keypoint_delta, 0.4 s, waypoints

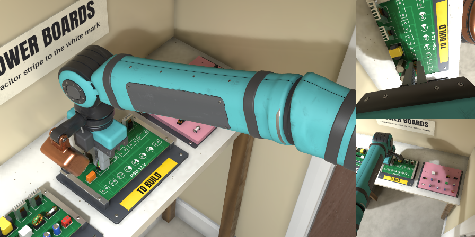R -126 834 661, 0 100 0, 78 0 -63, 7. Camera 873, 2 73 68, 100 -3 0

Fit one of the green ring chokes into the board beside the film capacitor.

R500508500505500495494500504
